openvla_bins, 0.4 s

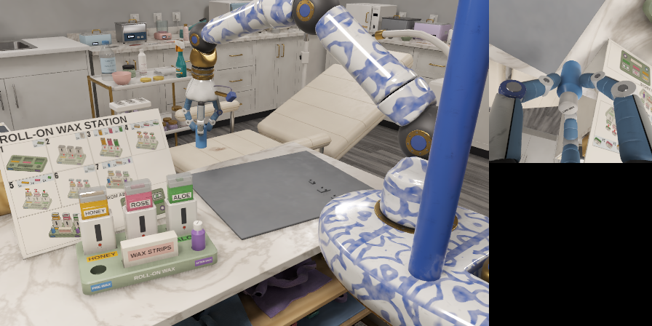R -122 -98 1242, -8 87 49, -85 20 -49, 27, tips 0 -22 146, 18 10 146, -18 11 146. Base. Camera 622, 1 -92 -39

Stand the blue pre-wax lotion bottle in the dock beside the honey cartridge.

100 137 62 128 104 118 22 128 128 128 127 128 128 127 127 129 128 128 128
